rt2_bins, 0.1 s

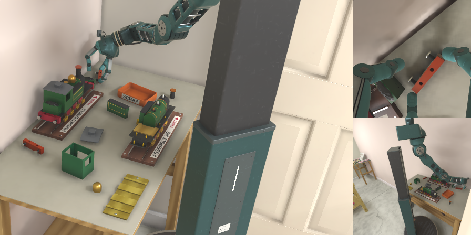R 594 150 37, 17 37 -91, -39 -83 -41, 75, tips 0 -22 153, 50 29 152, -50 29 152. Base. Camera -1131 908 1013, 70 -48 -52, -50 -86 12

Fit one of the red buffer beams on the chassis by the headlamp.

0 128 128 128 128 128 128 125 128 128 128 128 128 128 128 128 128 128 128 128
